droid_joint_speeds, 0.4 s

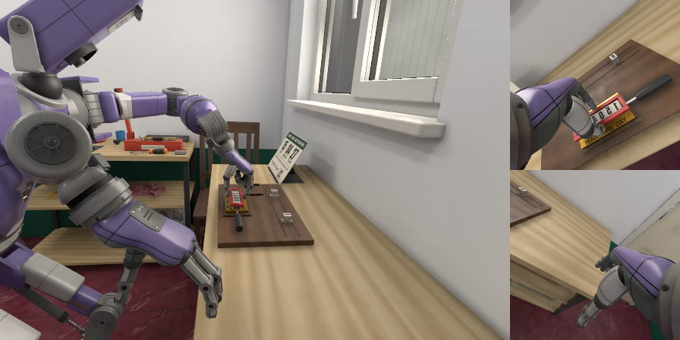R joints 36 72 10 136 60 -83 40, 440 -310 108, 0 0 -100, 100 0 0, 96, tips 15 -12 123, 21 106 124, 4 106 125, -13 107 122. L joints 132 53 -104 117 63 -70 73, 528 175 61, -15 -1 -99, -99 -5 15, 21, tips 15 -23 124, 15 -72 125, 6 -45 63, -11 -43 56. Torso joints 291. Camera 528 -614 372, 7 96 -28, 100 -6 4

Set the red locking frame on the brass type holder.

[0.00, 0.00, 0.00, 0.00, 0.00, 0.00, 0.00, 0.00, 0.000, 0.000, 0.000, 0.000, 0.000, 0.000, 0.000, 0.000, 0.000, 0.000, 0.000, 0.000, -0.03, 0.08, -0.12, 0.21, -0.44, 0.08, 0.29, 0.94, 0.000, 0.005, 0.000, 0.000, -0.004, 0.000, 0.000, 0.000, 0.000, 0.000, 0.000, 0.000, 0.000]
